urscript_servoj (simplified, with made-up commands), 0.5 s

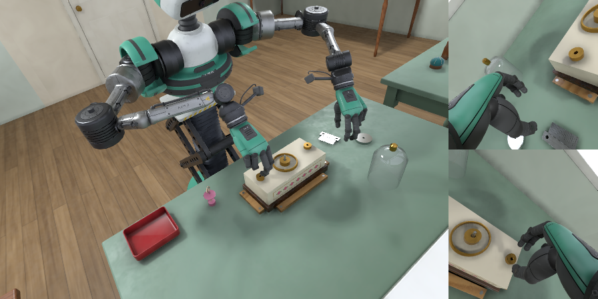R joints 94 47 -86 117 53 -80 73, 518 -103 133, -1 -1 -100, 100 -1 -1, 35, tips 15 22 125, 24 72 125, 6 72 125, -10 40 67, -21 39 60. L joints 86 67 -84 108 71 -50 20, 549 229 86, 1 0 -100, -90 43 -1, 58, tips 15 -10 125, 24 -83 125, 6 -84 126, -10 -40 66, -22 -39 59. Torso joints 219. Base. Camera 966 -426 674, -68 35 -64, 56 81 -16
right: servoj([1.6476, 0.8181, -1.5069, 2.0420, 0.9180, -1.3991, 1.2695])
right: rq_move(163)
right: set_thumb([0.015, 0.022, 0.125])
right: set_index([0.024, 0.072, 0.125])
right: set_middle([0.006, 0.072, 0.125])
right: set_ring([-0.010, 0.040, 0.067])
right: set_little([-0.021, 0.039, 0.060])
left: servoj([1.4993, 1.1712, -1.4650, 1.8838, 1.2378, -0.8757, 0.3498])
left: rq_move(100)
left: set_thumb([0.015, -0.010, 0.125])
left: set_index([0.024, -0.083, 0.125])
left: set_middle([0.006, -0.084, 0.126])
left: set_ring([-0.010, -0.040, 0.066])
left: set_little([-0.022, -0.039, 0.059])
set_torso([0.219])
set_base([0.000, 0.000, 0.0000])

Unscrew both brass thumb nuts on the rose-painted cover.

right: servoj([1.6489, 0.8184, -1.5058, 2.0423, 0.9194, -1.3998, 1.2688])
right: rq_move(162)
right: set_index([0.024, 0.072, 0.126])
right: set_ring([-0.010, 0.040, 0.066])
left: servoj([1.5829, 1.0165, -1.4661, 1.8650, 1.4920, -0.9313, 0.0065])
left: rq_move(99)
left: set_ring([-0.010, -0.040, 0.065])
left: set_little([-0.021, -0.039, 0.060])
set_base([0.000, 0.000, -0.0002])
